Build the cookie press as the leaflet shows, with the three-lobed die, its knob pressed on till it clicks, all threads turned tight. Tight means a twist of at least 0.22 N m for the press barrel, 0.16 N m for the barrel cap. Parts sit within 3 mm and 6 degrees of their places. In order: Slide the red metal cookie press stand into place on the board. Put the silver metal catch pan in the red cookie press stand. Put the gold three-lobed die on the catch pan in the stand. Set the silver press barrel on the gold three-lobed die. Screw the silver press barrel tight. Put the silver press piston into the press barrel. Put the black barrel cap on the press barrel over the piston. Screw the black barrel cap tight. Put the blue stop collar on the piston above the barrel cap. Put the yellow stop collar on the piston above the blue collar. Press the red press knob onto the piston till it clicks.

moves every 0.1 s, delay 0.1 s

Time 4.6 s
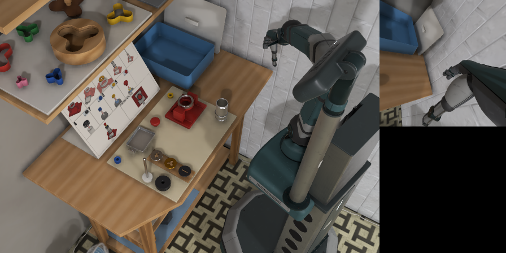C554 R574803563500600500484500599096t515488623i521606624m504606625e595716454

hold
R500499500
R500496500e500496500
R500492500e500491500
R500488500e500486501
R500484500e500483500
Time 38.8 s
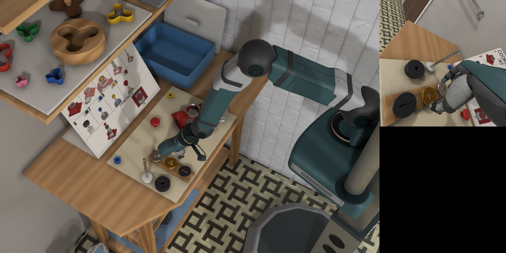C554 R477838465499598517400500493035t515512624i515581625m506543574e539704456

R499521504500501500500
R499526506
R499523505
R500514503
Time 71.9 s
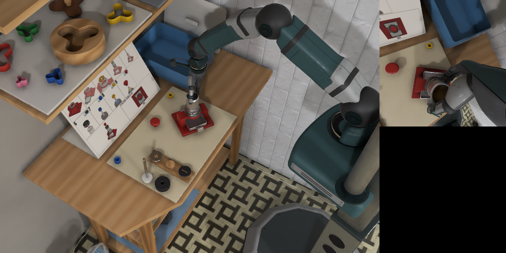C554 R497822522489580441515560578064t515507625i521587626m504585626e554703490

Rt500499500i500497500m500495500
Ri500496500m500495500
Ri500496500m500499500
Ri500496500
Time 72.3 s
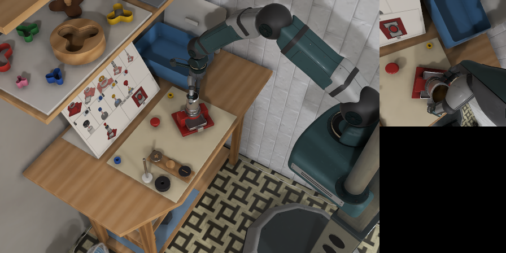C554 R497822522489580441515560578061t515506625i521582626m504581626e554703490

Ri501500500
Rt500505500i500497499m500497499
Rt500507500
R501500500500507500500i500496500m500496499
R503500499500522500500t501507500i500495500m500495499
R505500499500536500500t501509500
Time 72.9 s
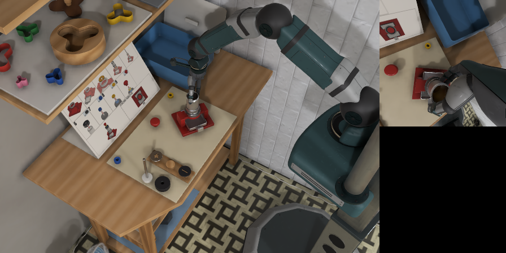C554 R497822522480580443526560575058t514508625i521581625m504581625e555702490

R505500498500545500500t501510500i500494500m500494500
R505500496500550500500t501511499i499493499m500494499
R504500495500551500500t502512499
R503500495500551500500t502513499i499492499m501493499
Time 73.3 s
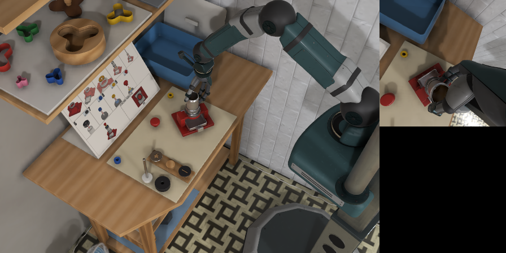C554 R498822521445580476573560532057t515508624i521580625m504580625e556697488

R502500494500551500500t501514499
R501500494500549500500t503515499i500492499m500492499
R500500495500544500500t505516499i499492499
R500500497500533500500
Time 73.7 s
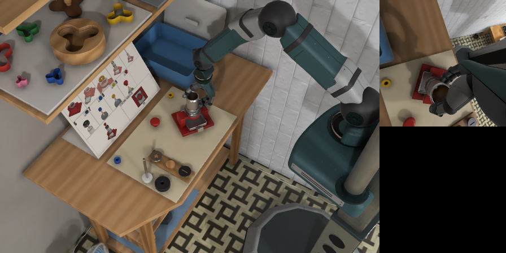C554 R499822521441580512578560484056t511509624i522579625m504581625e555696484

R500501498500517500500t507516499m500491498
hold
R500501501t509516500
hold
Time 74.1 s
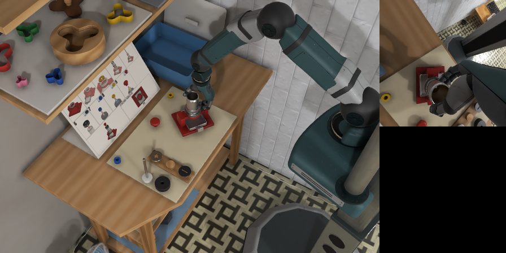C554 R499822520444580520575560472055t511508624i521578625m504579625e554696483

Rt505509500i500496500m500496499
Rt500501500i500499500m500499500
R500496502t500498500i500503500m500503500
R500486501t500496500i500505500m500505500
R500477501t502488500i500516500m500516500
R500472500t503492500i500516500m500513500
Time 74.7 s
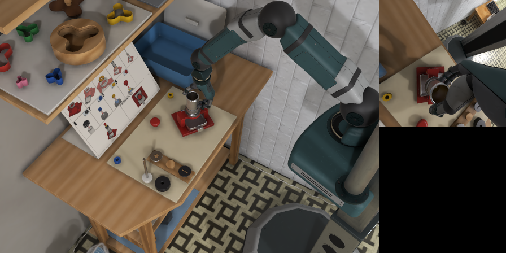C554 R499818521444580521575560472062t511505624i522582625m504583625e556692482

R500473500i499510500
R500476500t502501500i499502500
R500483500t502501500
R500492500i500499500
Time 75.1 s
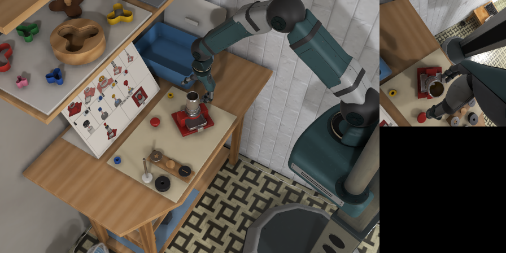C554 R499806521443580521575560472081t514499624i521595625m504594625e560686480

hold
hold
hold
Rm500499500
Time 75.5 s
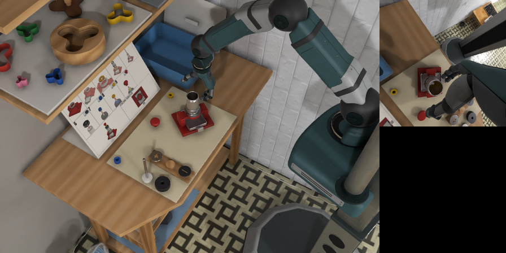C554 R499806521443580521575560472080t515499624i521594625m504594625e560686480

Rt500497500i499503500m500487498
Rt500493500i497507500m500465485
Rt500490499i495510499m501456466
Rt500491499i495508499m502464455
Rm502483465
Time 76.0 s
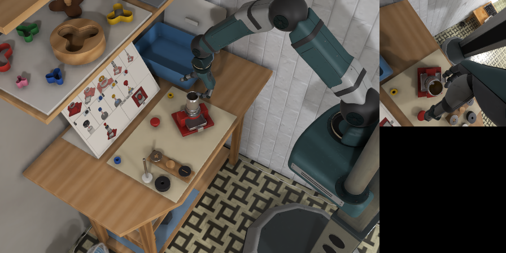C554 R499806521443580521575560472072t515490624i516605624m505549593e560686480

hold
Rt500499500m501499494
hold
hold
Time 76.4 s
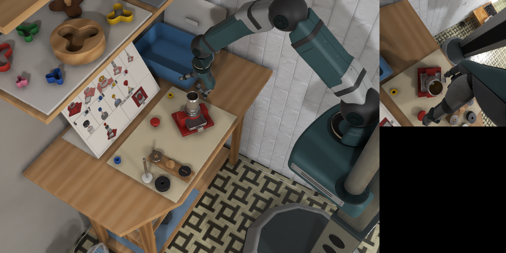C554 R499806521443580521575560472072t515487623i515604624m506544575e560686480

hold
R500502490502492503500t500511501i500488501
R501504480505483507500t500512501i500487501
R501505473507477509500t500513501i500488501
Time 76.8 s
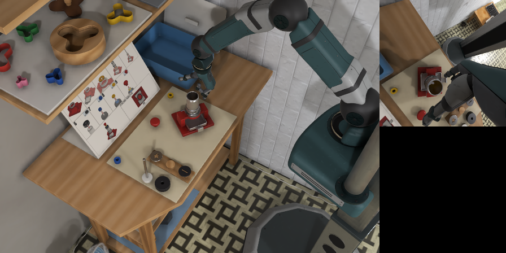C554 R499807516437576516575565484058t515496624i515594626m507544575e561684477

R500505470508474509500t500512500i500489500
R497506470510472509500t500513500i500488500
R494506470511472510500t500512500i500490500
R491505471511472509500t500512500i500489500
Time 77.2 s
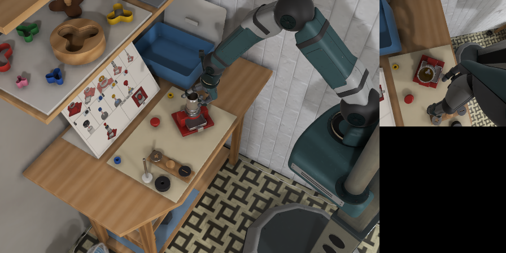C554 R497809503424565497563574523037t515510624i515581626m507544575e562680472

R488506472512472509500t500511500i500488500
R485507473513473509500t500509500i500489500
R483506474514473508500t500509500
R481505475515474508500t500501500i500495499m500500499
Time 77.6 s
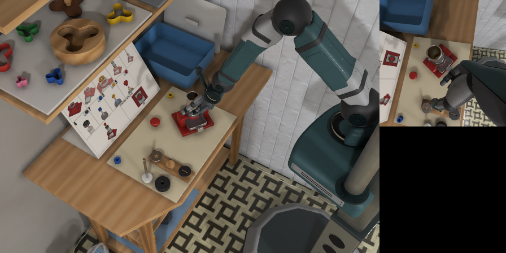C554 R491811492422558479540573555021t515521624i515570626m507544575e558682468

R479505475515475509500t501506499i501491498m500500497
R476505475516475509500t500501500i500498500m499500500
R476505475517475508500t501507499i501495499m500500499
R476505475518476509500t500500501i499505501m500500502
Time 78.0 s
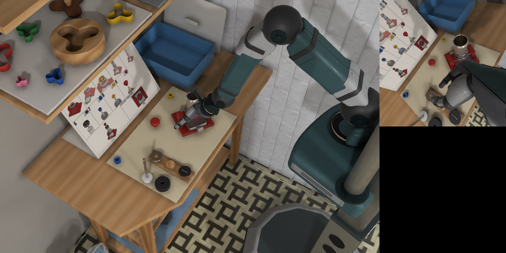C554 R482813481426556463505559580013t515525624i516564625m506543573e552687465

R476505475519477509500m500500501
R476505475520477509500
R475505474520478509500
R477504475519480509500
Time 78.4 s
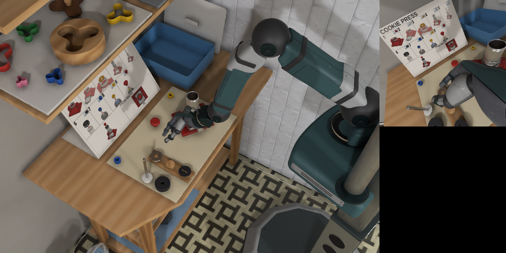C554 R472816470434560455468532589015t515525625i515567626m506544574e545695460

R480504478518483509500
R483503481516486508500
R487503485512490506500
R493501491507494504500
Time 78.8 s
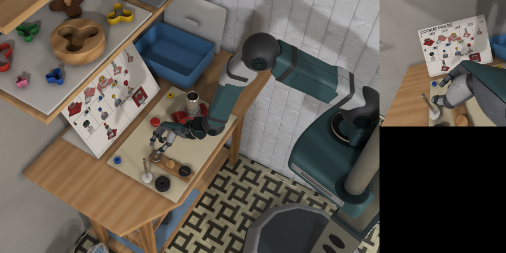C554 R463817461437564455445504583015t515525625i515568626m506544574e540702457

R498500497
hold
hold
R492508494499499500500
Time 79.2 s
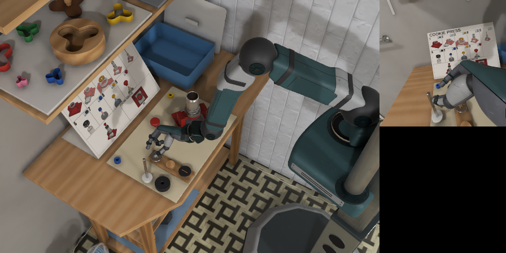C554 R462818460437564456442499581015t515525625i515568626m506544574e540703456

R485516488500498500500
R484518488500497499500
R488513491
R494506495500499500500
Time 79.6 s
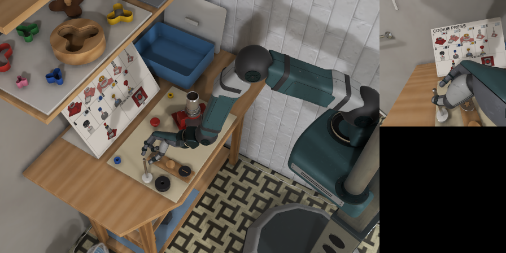C554 R456824455439565454439500580015t515525625i515568626m506544574e536710454

hold
hold
Rt500508500i500494500
hold
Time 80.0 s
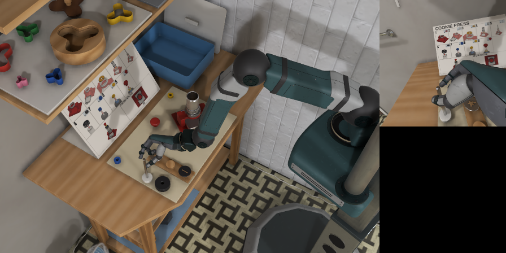C554 R455825454439564453439500579014t515526625i515567626m506544574e536710454

Ri501494500
Rt500507499i501494500
Rt500506499i501494500
Rt500506500i500494500
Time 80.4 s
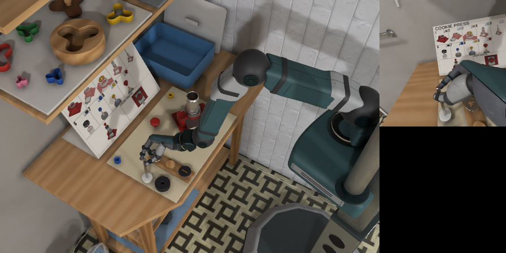C554 R456825454439564453439500579001t515536625i516559626m506544574e536710454

Rt500501500i500495500
Rt500503498i500495498m500500499
Rt501508497i502492497m500500497
Rt501510496i502492496
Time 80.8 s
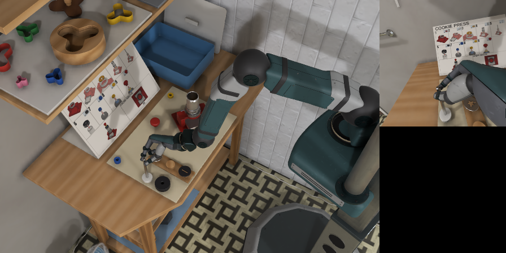C554 R456825454440565453439500579000t515536624i516556626m506544573e536710454

R500500500t501511497i501491497m500500497
Ri501491497m500500497
Rt501509497m500500497
Rm500500497
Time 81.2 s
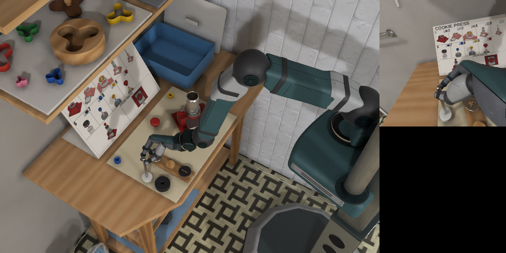C554 R455825454439564453439500579000t515537624i516557626m506544569e536710454

hold
R501499500m500500497
R502495502
R503490505500501500500
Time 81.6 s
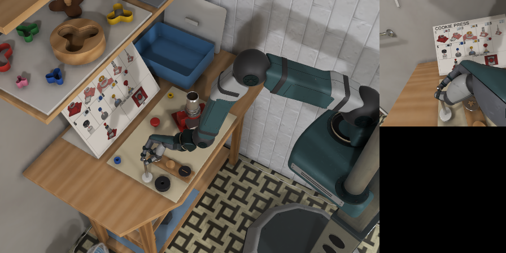C554 R456824455439565453439500579000t515537624i516557626m506544566e536710454

R506484510499502500500m500500497
R509478515499504500500
R514472522499505499500
R518469528499506499500m500501498
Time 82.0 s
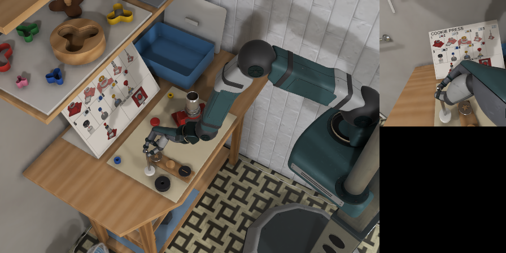C554 R461813463437564456444502583000t515537624i516557626m506544564e541701457

R521467533498508499500
R522468536498509499500
R523468537498509499500
R524468538498509499500
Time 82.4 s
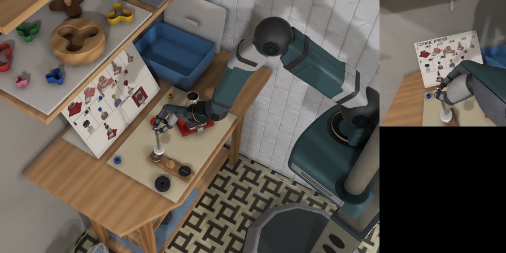C554 R469801476433564462454504589000t515537624i516557626m506545562e551687462

R524468539498510499500
R524469539498510499500
R525473540498510499500
R526477542498511499500
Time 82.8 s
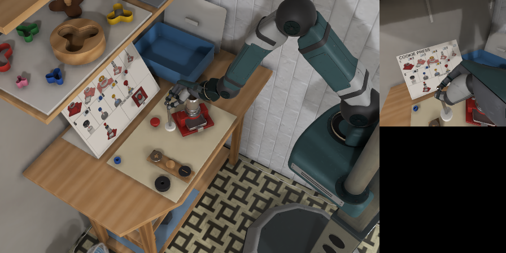C554 R481787495428564472470508595000t515537624i516557626m506545562e564676467

R526483543498511499500
R526488543498511499500
R526495540498511499500
R524499538498510500500
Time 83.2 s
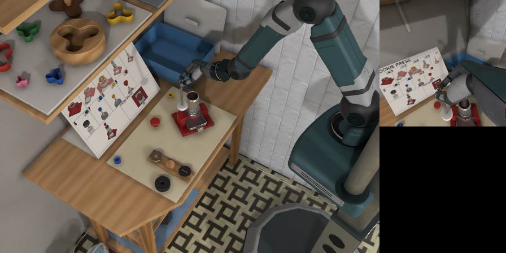C554 R492782513425564481486512598000t514537624i516557626m506545562e573671471

R519502532499508500500t503509498
R515503525499506500500
R511503518499505500500
R508502511499503500500
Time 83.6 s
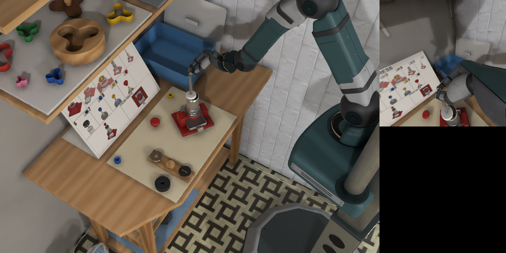C554 R498784523424563487495514599000t515537624i516557626m506545562e575672475

R504501506
hold
hold
hold
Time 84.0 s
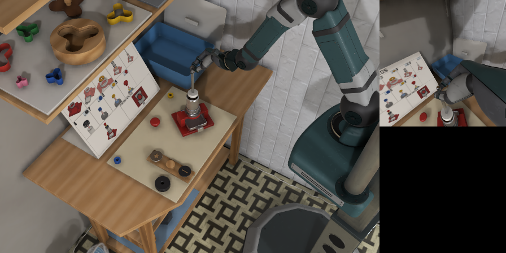C554 R498784524424563488495514599000t515537624i516557626m506545562e575672476

R500501500500500500500
R500503499
R499505499
R499505500
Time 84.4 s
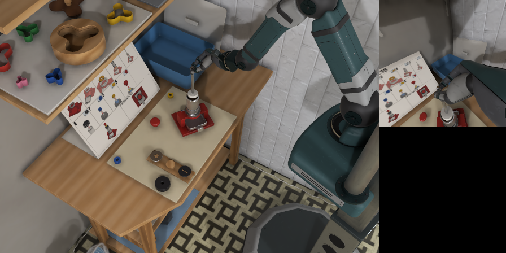C554 R498785524424563487495514599000t515537624i516557626m506545562e574673476

R499505501
R500505501
R500505501
R500505501
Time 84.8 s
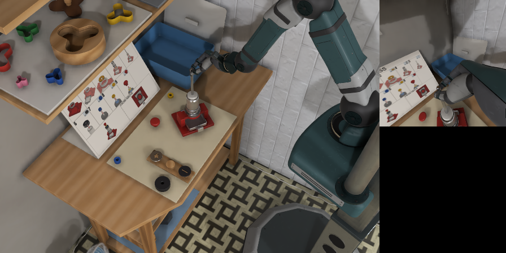C554 R498787524424563488495514599000t515537624i516557626m506545562e573674477

R500506500
R500505500
hold
hold
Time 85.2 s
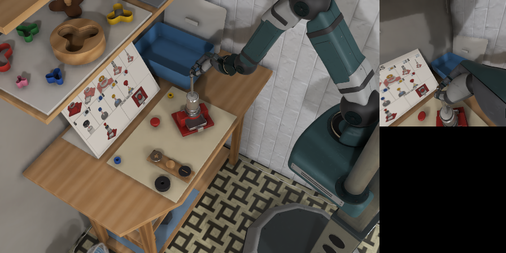C554 R498790524424563487495514599000t515537624i516557626m506545562e572675478

R502506497504497500500
R503514493508495501500
R502520492509495501500
R502523494508495501500
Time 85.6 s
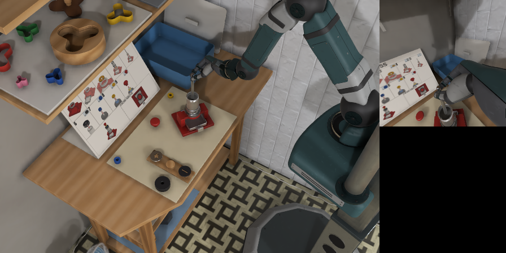C554 R499796522424564490489503599000t515537624i516557626m506545562e568680481

R501525496505497501500
R501526498
R500522500
R500517500500500500500
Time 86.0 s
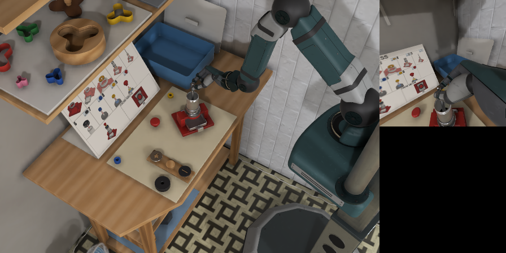C554 R499806521424564490487500599000t516537624i516557626m506545562e561689485

R501509500
R501503500t501507498i501493498
Rt500502499i500498499
Rt500499500i500501500
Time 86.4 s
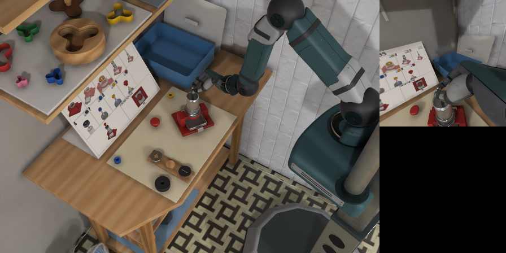C554 R499808521424564490487500599000t515536624i516557626m506545562e560691486

Rt500497500i500503500
Rt500495500i499505500
Rt500487499i499513499m500499505
Rt500490500i499510500m500499504
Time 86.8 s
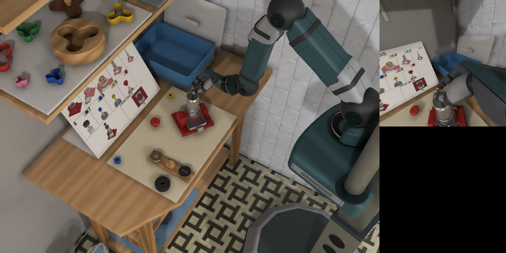C554 R499808521424564490487500599008t515531624i515563626m507545563e560691486

Rm500499508
Ri500501500m500500505
Rm500500503
Rm500500502
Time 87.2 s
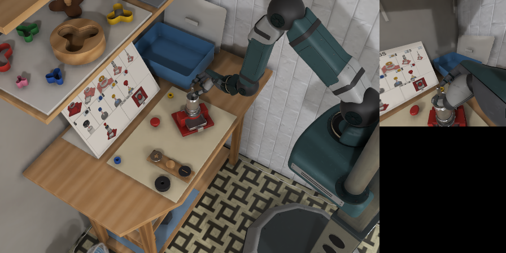C554 R499808521424564490487500599018t515524624i515569625m507543571e560691486

Rm500500502
hold
Rt500501500m500500502
Rm500500502
R502498500
R510487500500501500500
R519478497500502500500t500494500i500506500
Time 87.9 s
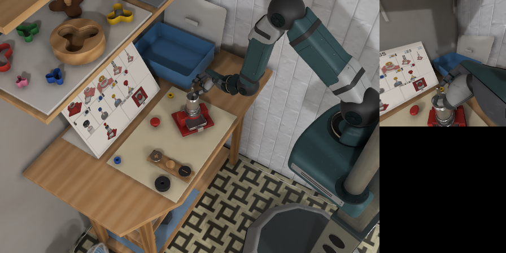C554 R500806521424564491488500599017t515525624i515569625m507543573e562689486

R519482478500498499500t500482500i500518500
R512493459500494498500t500481500i500519500
R502506450500490498500
R494516448500489499500
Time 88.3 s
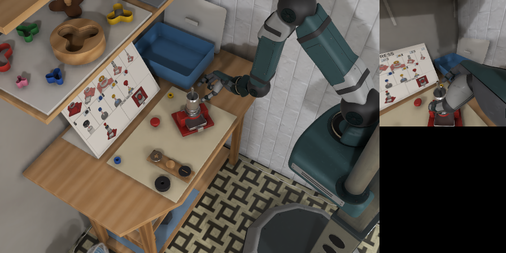C554 R506802506426566485481500598044t515507625i515588625m507544574e563683479

R487523450500488499500
R481528453500487498500t500499500
R476531457501488498500
R474533460501488499500
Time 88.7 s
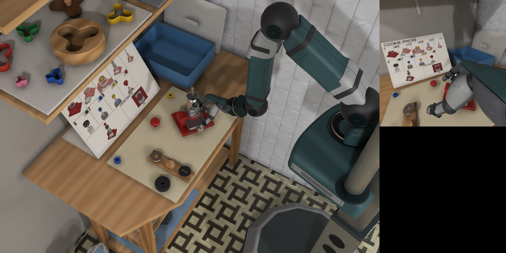C554 R498816484432568472461499592047t515504625i515589625m507544574e551693473

R473534462500489499500
R473534463500490499500
R474534463500490499500
R474534463501490499500
